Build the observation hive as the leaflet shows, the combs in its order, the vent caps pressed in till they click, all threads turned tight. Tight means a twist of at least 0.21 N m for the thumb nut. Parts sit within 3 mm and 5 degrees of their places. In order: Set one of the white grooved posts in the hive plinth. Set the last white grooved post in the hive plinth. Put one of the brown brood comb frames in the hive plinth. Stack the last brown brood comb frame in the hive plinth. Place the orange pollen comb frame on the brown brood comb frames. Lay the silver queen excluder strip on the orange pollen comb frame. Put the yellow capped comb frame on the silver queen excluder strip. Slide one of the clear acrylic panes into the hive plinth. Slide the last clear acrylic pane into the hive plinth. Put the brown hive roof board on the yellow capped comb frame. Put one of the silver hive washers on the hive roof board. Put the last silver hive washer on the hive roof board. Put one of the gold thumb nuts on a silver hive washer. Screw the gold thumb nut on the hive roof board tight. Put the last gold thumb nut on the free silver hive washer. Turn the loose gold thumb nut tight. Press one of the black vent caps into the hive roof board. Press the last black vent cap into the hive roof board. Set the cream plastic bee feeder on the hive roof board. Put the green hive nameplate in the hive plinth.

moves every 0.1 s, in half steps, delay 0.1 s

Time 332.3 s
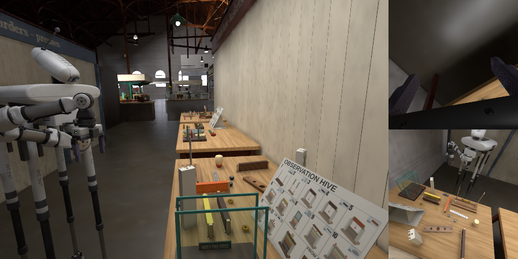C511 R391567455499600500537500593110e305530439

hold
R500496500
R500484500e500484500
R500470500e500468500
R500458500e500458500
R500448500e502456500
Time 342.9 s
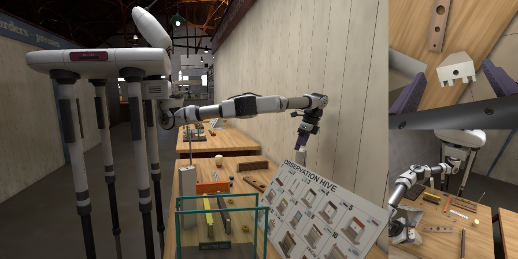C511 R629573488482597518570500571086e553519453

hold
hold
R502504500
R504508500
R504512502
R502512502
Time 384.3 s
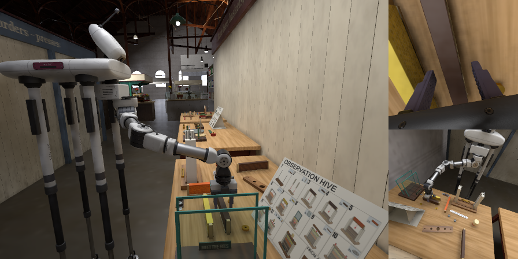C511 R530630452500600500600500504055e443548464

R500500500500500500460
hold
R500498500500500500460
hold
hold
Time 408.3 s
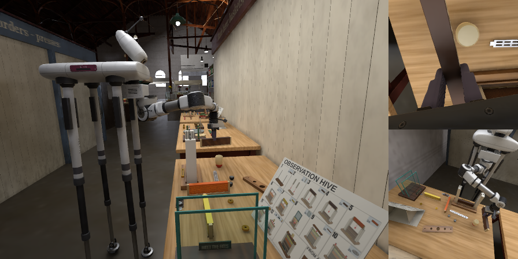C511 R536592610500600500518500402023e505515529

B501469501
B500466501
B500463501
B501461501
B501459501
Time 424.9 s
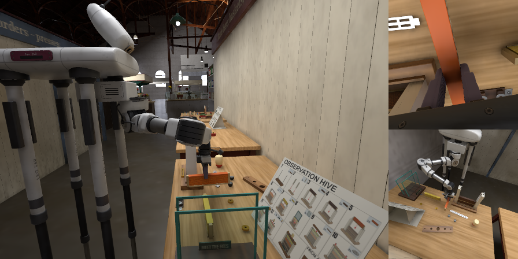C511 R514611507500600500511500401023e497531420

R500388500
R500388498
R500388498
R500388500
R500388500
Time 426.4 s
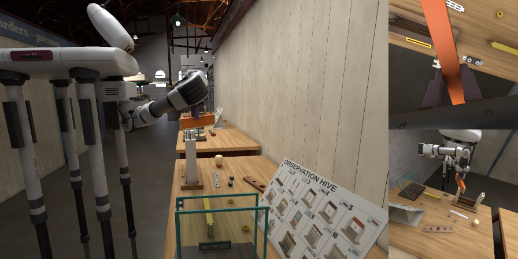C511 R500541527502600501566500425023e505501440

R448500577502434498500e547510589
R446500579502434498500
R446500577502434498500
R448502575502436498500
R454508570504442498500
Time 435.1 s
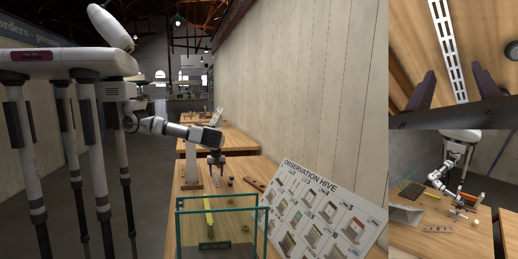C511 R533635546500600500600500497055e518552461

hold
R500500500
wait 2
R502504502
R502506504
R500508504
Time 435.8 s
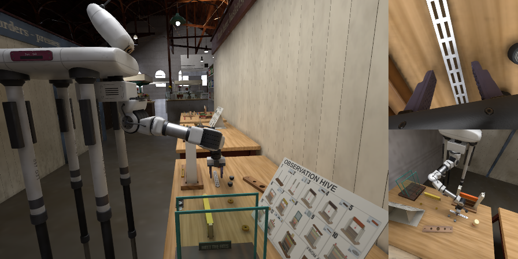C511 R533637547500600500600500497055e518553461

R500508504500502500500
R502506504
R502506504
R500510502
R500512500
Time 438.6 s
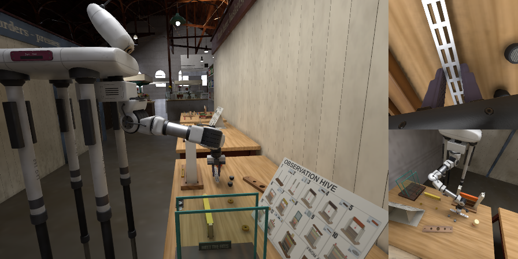C511 R533629548500600500600500496023e519547461

R502392500
R500392500
R500392500
R500390500
R502390500e498452496
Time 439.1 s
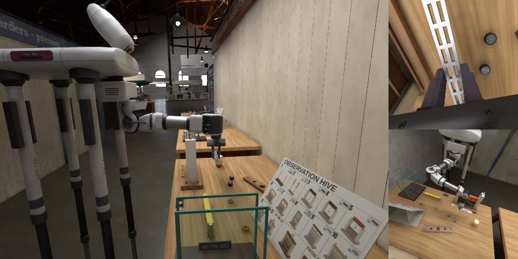C511 R533599548500600500600500496023e519532458

R500392500
R496392500
R484392503
R468394506502500500500
R441408511502498500500
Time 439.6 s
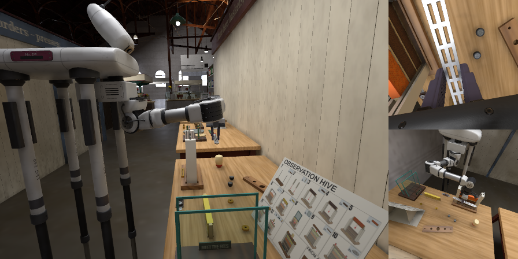C511 R532573548500600500600500496023e518520459

R417424514502496502500
R397446519504496502500
R385464522504496500500
R379474524504494500500
R379480524504494502500e502480538
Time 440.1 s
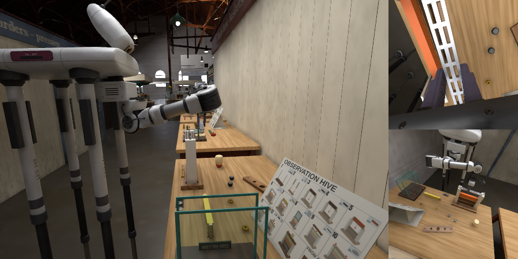C511 R505554552500600503600500500023e517508463

R383490524504494502500e504484544
R395504521504496500500e504486544
R429532512
R468556506502498502500
R492556504
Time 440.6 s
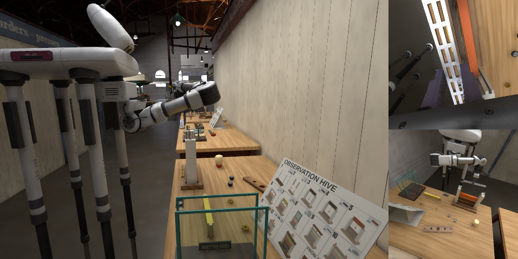C511 R480556557501600505600499504023e518507472

R498540500
R500520500
hold
R500500500
hold
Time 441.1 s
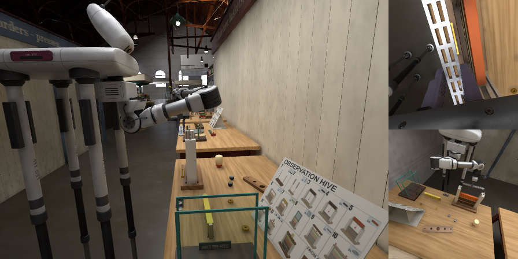C511 R480563557500600506600500504023e519509472

R502500500
R520500497500502500500
R540502494502502498500
R548506495
R548508499
R542506502
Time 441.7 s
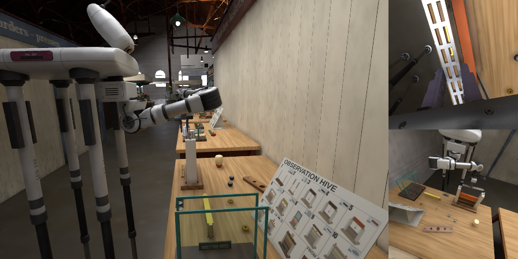C511 R487564556500600507600500503023e518511468

R532506502
R518506499
R506506500
R500506500
R498508500
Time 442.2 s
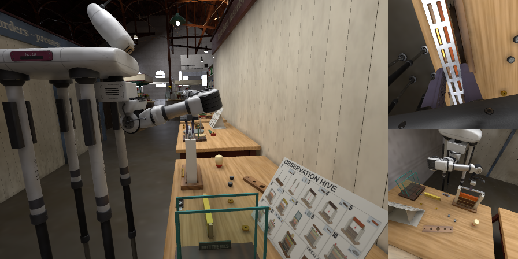C511 R494566556500600507600499503023e518513466

R500508500
R500510500
R500510498
R500510496
R500508496
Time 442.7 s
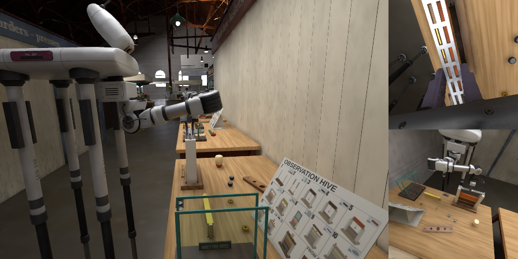C511 R493569556500600507600499503023e519514465

R500508496
R500510496
R500512496498500500500
R500512498496500500500
R500512498494500500500
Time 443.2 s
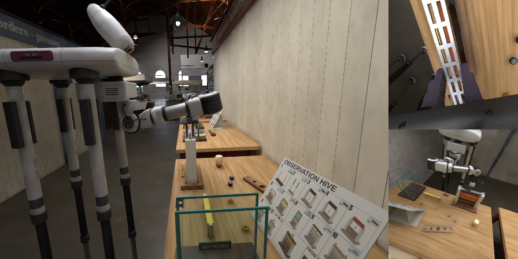C511 R494571556500600506600499503023e519515466

R500514498492500500500
R500514498492500500500
R500510498
R500504498498500500500
hold
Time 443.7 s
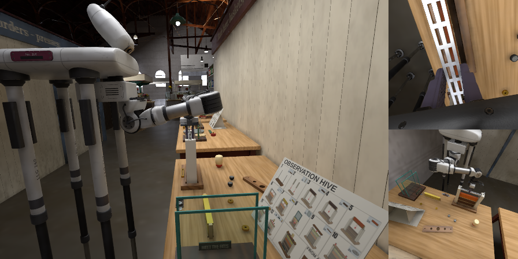C511 R493574556501600501600499504023e520515469

hold
R500518498
R500536500
R500544500
R500540500500500502500
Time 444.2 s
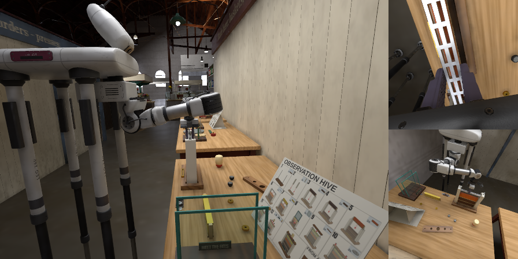C511 R493578556501600501600499504023e520516469

R500532498
R500522498
R500516500
R500514500
hold
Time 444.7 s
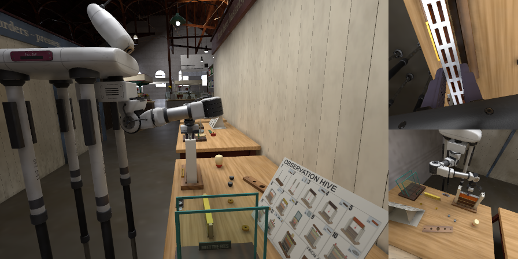C511 R493587556500600501600500504023e521521470

hold
hold
R500500500500500500521
hold
hold
hold
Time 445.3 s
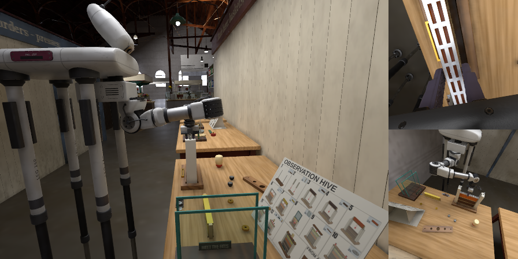C511 R493587556500600500600500504034e521521470

hold
hold
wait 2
R500478500
R500450500
R500424498e494470494
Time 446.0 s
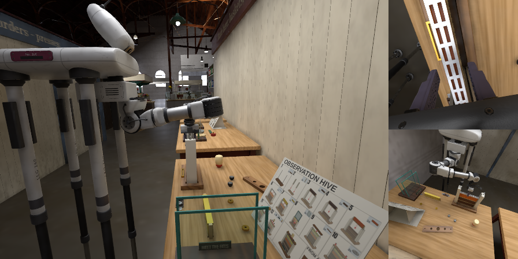C511 R493582556500600501600500504044e520518469

R500406498
R502396498
R502394494
R503398476
R507408452
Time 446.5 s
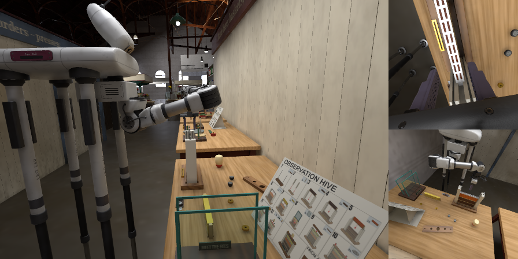C511 R494555553500600501600500504044e517506466

R514446419
R520488393500500502503e474528392
R520522383e466548380
R520540381498500500504e443524373
R520546381e426518374
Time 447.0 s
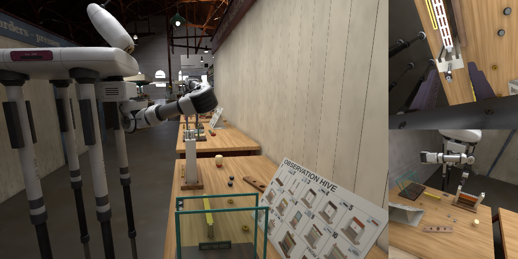C511 R498551530499600501600501504044e511510445

R518546383498500500505e424542382
R520546383e414546389
R520548383e395526396
R518546383e389530406
R518544383498500500503
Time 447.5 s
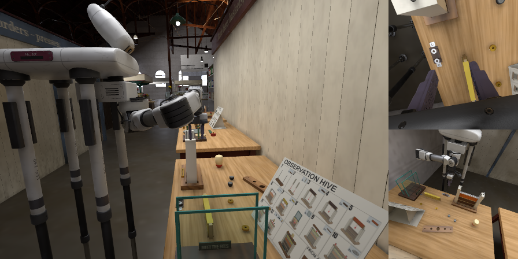C511 R503564498499600500600501504049e487518413

R520546383
R520548383e383522446
R520546383e384506458
R520546385
R520558391
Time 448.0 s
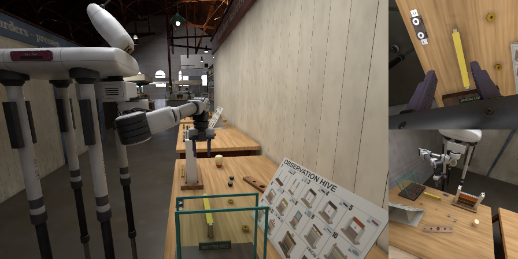C511 R509578464499600501600501504052e451529395

R517572401498500498503
R512592423
R509608446
R507614472
R504612492e498554506
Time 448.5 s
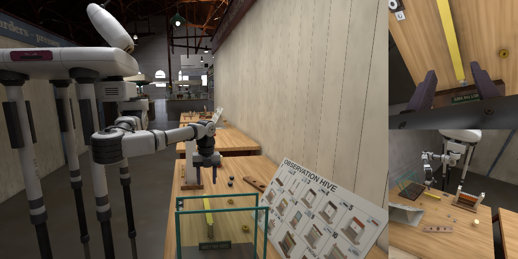C511 R512603445500600501600500504055e438542393

R502596500e502552508
R500578502
R500556500
R500538502
R500520500
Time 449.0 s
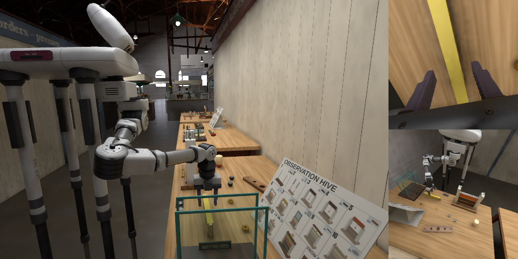C511 R512621445500600500600500504055e438551394

hold
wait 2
R500500502
R500504504
R500506504
R502506504
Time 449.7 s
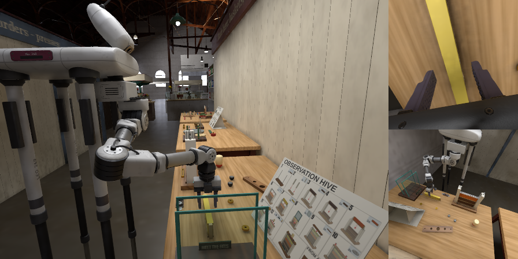C511 R512623446500600500600500504055e438552395

R502506506
R500506506
R500508504
R500510502
R500512502
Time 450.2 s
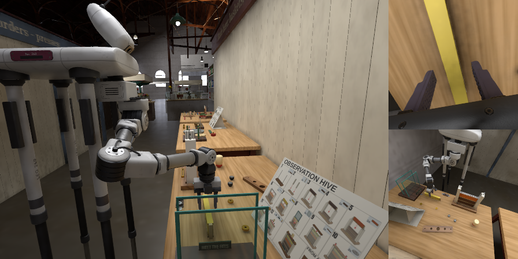C511 R512625447500600500600500504055e439553395

R500512500
R500510500
R500510500
R500512500
R500512500
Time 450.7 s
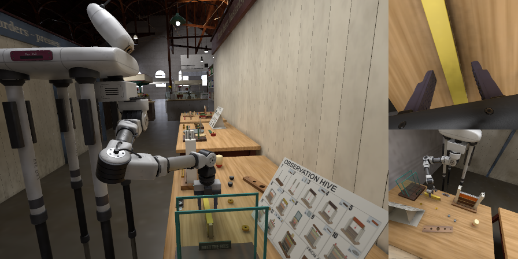C511 R512628447500600500600500504055e439554395

R500508500
R500504500
hold
hold
R500500500500500502460
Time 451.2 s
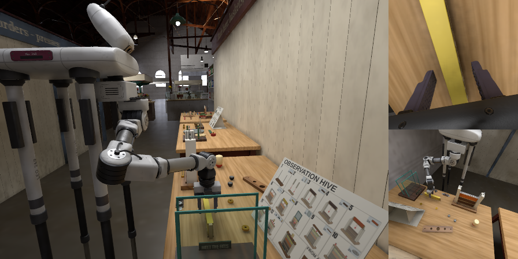C511 R512630447500600500600500504055e439555396

R500500500500500502460
R500500500500500500460
hold
R500500500500500500460
hold
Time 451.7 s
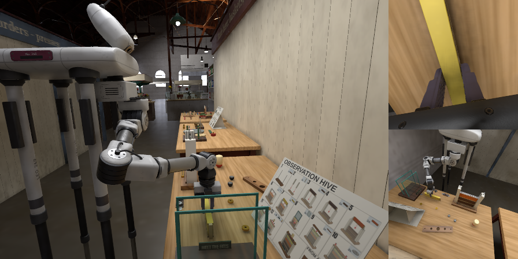C511 R512630447499600500600501504024e440555396

hold
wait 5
R500476500e496496498
R500448500e496484496
R500420500
R500400500
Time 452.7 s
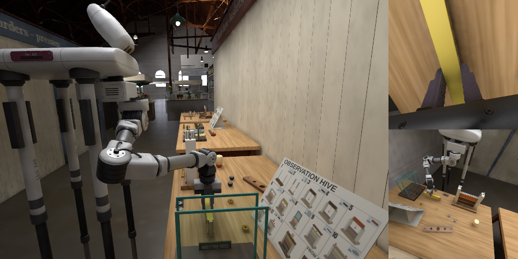C511 R512623447499600500600500504023e439551395

R500390500
R500388500e504448494
R500386500e504454496
R500388500e502450496
R502388498
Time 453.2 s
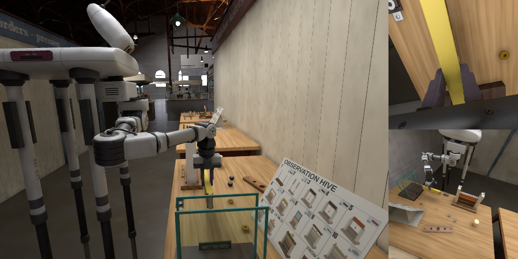C511 R512596447500600500600500504023e440540393

R502388498
R500388500e502422504
R500386502e497404510
R497386510e499416512
R495388522502502500500e507432514
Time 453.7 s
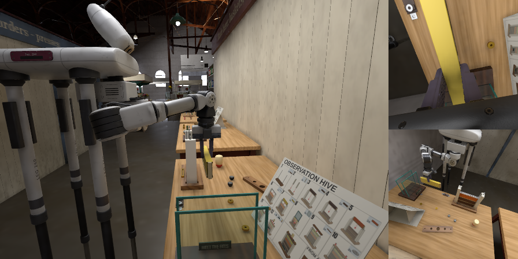C511 R512562447499600500600501504023e440515395

R487404547
R478420575502500502500
R471448603
R466474618504500500500
R463492624e565466527
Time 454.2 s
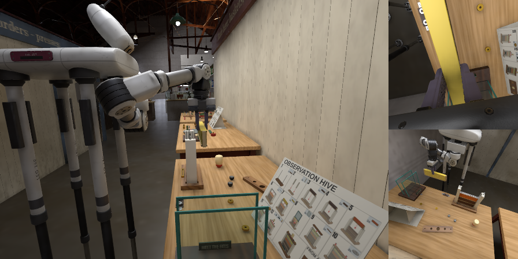C511 R506541466499600501600501504023e449501401

R463498626504500500500e578470534
R463502628e598480543
R463502630504500500500e617494554
R463502630e629500569
R463502630504500500500e634506587
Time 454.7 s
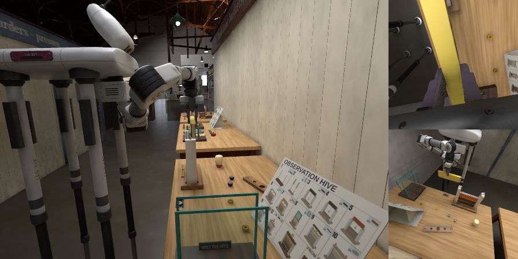C511 R496540500500600503600500503023e477495414

R463502628504500502500e629510605
R463500628504500502500e620510620
R463500630504500500500e607510636
R461502630504500500500e589508643
R463504626504500500500e572514646
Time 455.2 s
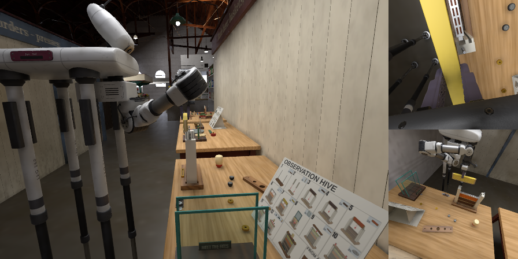C511 R487540531499600504600501504023e503496440

R468510614e551512633
R478534581e529512590
R488554545
R495554518
R500542506502500500500
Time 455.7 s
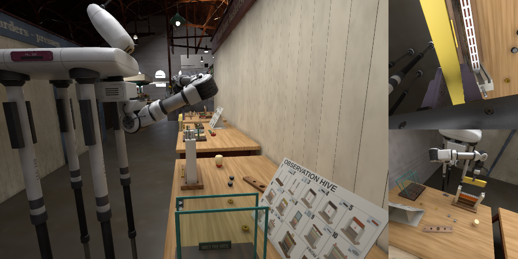C511 R480546555499600505600501504023e514498469

R502522500
R500508500
hold
hold
R522502503502500498500
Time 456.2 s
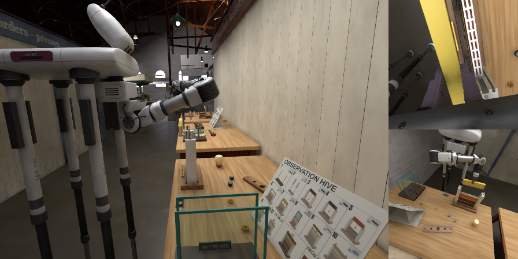C511 R480552556499600506600501504023e515501469

R542504506
R550508505
R548508503
R542506502
R532506502
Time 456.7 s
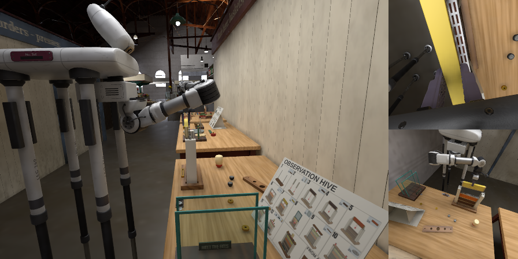C511 R490554557500600507600500504023e516504466

R518506501
R506506500
R500506500
R498508500
R500510500
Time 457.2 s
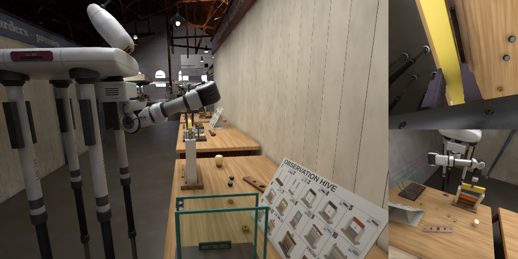C511 R494555557500600507600500504023e516505466

R500510500
R500508498
R500508496
R500508494
R500510494
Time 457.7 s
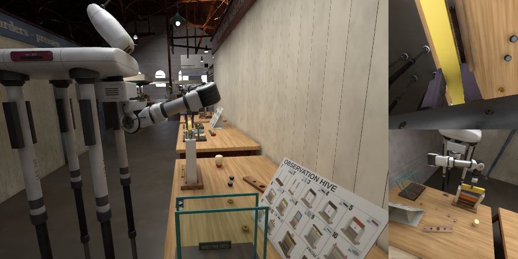C511 R494558557500600507600500503023e516506465

R500510496
R500512498
R500512500496500500500
R500514502494500500500
R502514502492500498500
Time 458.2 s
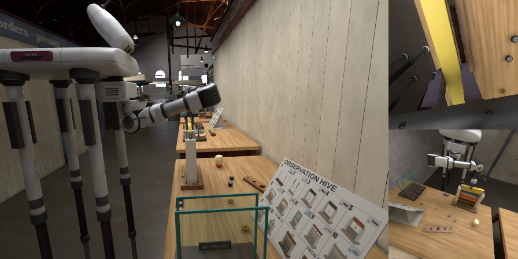C511 R494561556500600507600500504023e517507465

R502514502492500498500
R502508502
R502504502498500500500
hold
hold
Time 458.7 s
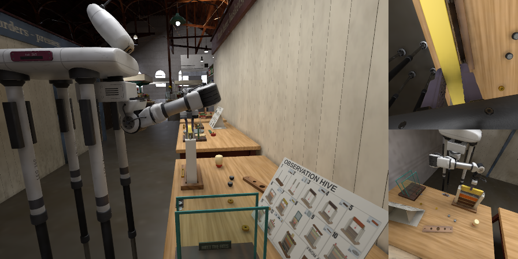C511 R494564557500600501600500504023e517507469

R500516500
R500532500
R500536500
R500532500
R500526500
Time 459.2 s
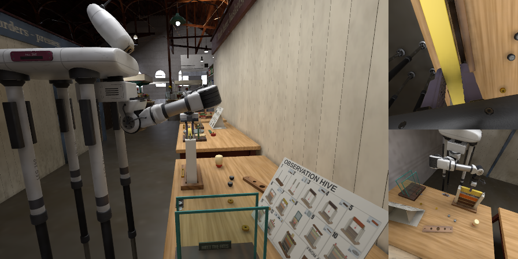C511 R494569557500600501600500504023e518509469

R500518500
R500514500
R500512500
R500508500498500500500
hold
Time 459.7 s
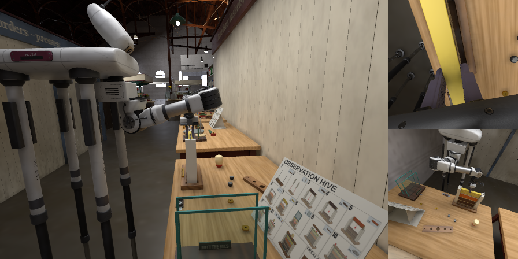C511 R493574557500600501600500504023e519511470

hold
R502502500502500500521
hold
hold
hold
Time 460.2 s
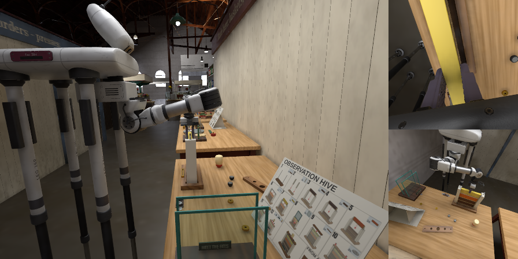C511 R494574557500600501600500504027e519511470

hold
hold
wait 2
R500482500
R500460500
R500440500
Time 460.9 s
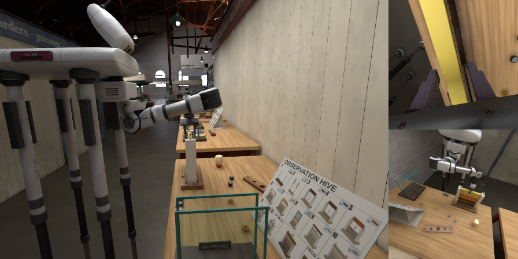C511 R494573557500600501600500504044e519510469

R500428500
R500430500
R500442498e494482500
R500456500
R500470500500500502500
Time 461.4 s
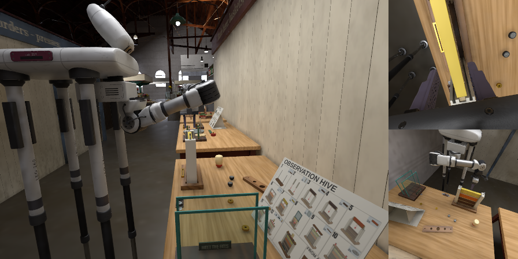C511 R494555557500600501600500504044e516503469

R500484500
hold
hold
hold
B499498499
B498492496
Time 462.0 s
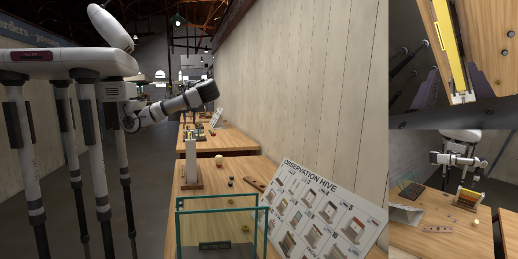C511 R494552557500600501600500504044e516502468

B496487493
B497488494
hold
hold
hold
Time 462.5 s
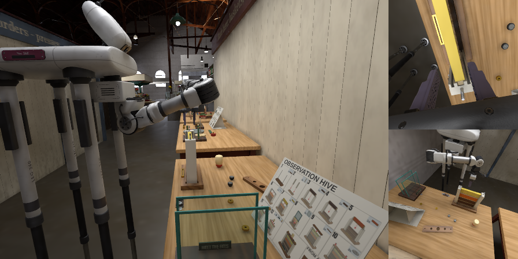C511 R494552550500600501600500502044e515502462

R500500500
hold
hold
hold
R503500476500506500500
